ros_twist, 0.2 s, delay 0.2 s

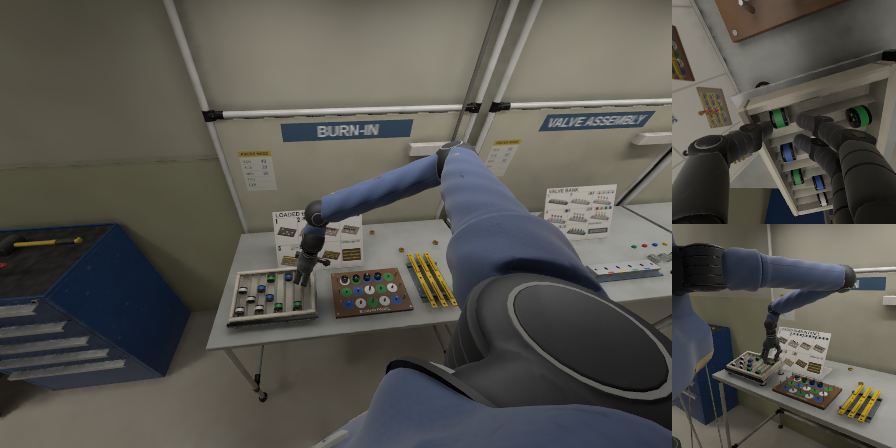R 684 -297 114, 28 8 -96, -65 75 -12, 28, tips 0 -26 176, 15 25 178, -15 24 178. Base. Camera 126 -59 890, 62 -45 -64, -59 -81 0

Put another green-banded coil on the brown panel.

twist: {linear: {x: -0.013, y: 0.006, z: -0.004}, angular: {x: 0.00, y: 0.00, z: 0.00}}
gripper: {position: 0.028}
thumb: {thumb_x: 0.000, thumb_y: 0.000, thumb_z: 0.000}
index: {index_x: 0.000, index_y: 0.000, index_z: 0.000}
middle: {middle_x: 0.000, middle_y: 0.000, middle_z: 0.000}
cmd_vel: {linear: {x: 0.000, y: 0.000}, angular: {z: 0.00}}
